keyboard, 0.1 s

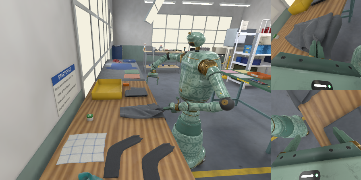R 210 541 1640, -11 90 -42, -97 -1 23, 110. L 288 637 1188, -67 44 59, 71 63 33, 3. Base. Camera 1518, 1 36 93, 100 -2 0

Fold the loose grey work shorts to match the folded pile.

L> d4 f6 s5 i1 j1 z2
